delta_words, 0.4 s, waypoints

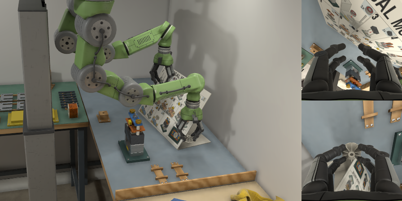R 221 802 1398, 1 100 0, -99 1 -12, 28, tips 19 -21 146, 18 23 146, -18 23 147, -18 -23 147. L 98 663 1687, 0 100 0, 90 0 -45, 30, tips 19 23 147, 18 -23 147, -18 -23 147, -18 23 147. Base. Camera 1703, 3 42 91, 100 -7 0

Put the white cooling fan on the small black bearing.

R left 82 up 58 away 5 ccw 4 close 15t500508497i500486495m500486495r500515495 L right 0 tipaway 0 close 1i500500500m500500500r500500500 B500500500
